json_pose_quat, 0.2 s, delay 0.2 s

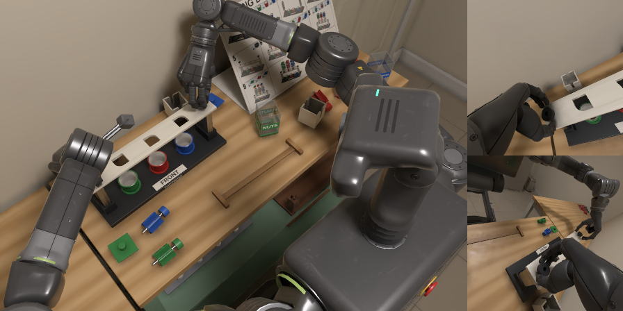R 560 -48 159, -2 3 -100, -50 86 4, 21, tips 15 27 125, 24 63 125, 6 65 125, -10 43 56, -22 42 51. L 550 284 153, 0 0 -100, -98 -21 0, 40, tips 15 -19 124, 23 -74 125, 6 -74 125, -10 -40 66, -21 -39 60. Base. Camera -15 331 905, 43 -36 -83, -65 -76 -1
{"right": {"position": [0.560, -0.048, 0.159], "rotation": [0.006, 0.261, -0.965, -0.019], "gripper": 0.021, "thumb": [0.015, 0.027, 0.125], "index": [0.024, 0.063, 0.125], "middle": [0.006, 0.065, 0.125], "ring": [-0.010, 0.043, 0.056], "little": [-0.022, 0.042, 0.051]}, "left": {"position": [0.550, 0.284, 0.153], "rotation": [0.000, -0.778, 0.628, 0.002], "gripper": 0.040, "thumb": [0.015, -0.019, 0.124], "index": [0.023, -0.074, 0.125], "middle": [0.006, -0.074, 0.125], "ring": [-0.010, -0.040, 0.066], "little": [-0.021, -0.039, 0.060]}, "base": [0.000, 0.000, 0.000]}

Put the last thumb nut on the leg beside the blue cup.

{"right": {"position": [0.560, -0.048, 0.154], "gripper": 0.006, "thumb": [0.017, 0.048, 0.118], "index": [0.022, 0.052, 0.122], "middle": [0.006, 0.055, 0.121], "little": [-0.021, 0.041, 0.052]}, "left": {"position": [0.550, 0.282, 0.153], "gripper": 0.041, "thumb": [0.015, -0.018, 0.124]}}
